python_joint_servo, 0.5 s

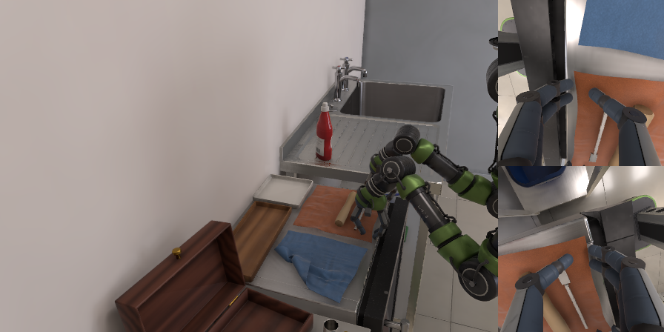R joints 7 -14 138 -8 -87 -170, 390 -273 23, -4 0 -100, -94 33 4, 22, tips 0 -20 146, 12 19 147, -12 19 147. L joints -44 5 118 -21 -91 -152, 418 -51 23, -4 1 -100, 99 -15 -4, 22, tips 0 20 146, 12 -19 147, -12 -19 147. Torso joints 599. Base. Camera 413 1146 856, 27 -85 -46, -96 -28 -5
right.servo_j([0.116, -0.241, 2.409, -0.141, -1.517, -2.966])
right.gripper.move(0.022)
right.move_thumb(0.000, -0.020, 0.146)
right.move_index(0.012, 0.019, 0.147)
right.move_middle(-0.012, 0.019, 0.147)
left.servo_j([-0.760, 0.095, 2.062, -0.359, -1.585, -2.648])
left.gripper.move(0.022)
left.move_thumb(0.000, 0.020, 0.146)
left.move_index(0.012, -0.019, 0.147)
left.move_middle(-0.012, -0.019, 0.147)
torso.move(0.599)
base.move(0.000, 0.000, 0.000)

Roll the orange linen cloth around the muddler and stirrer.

right.servo_j([0.115, -0.254, 2.388, -0.140, -1.485, -2.961])
left.servo_j([-0.757, 0.083, 2.044, -0.357, -1.558, -2.639])
left.gripper.move(0.023)
left.move_thumb(0.000, 0.021, 0.146)
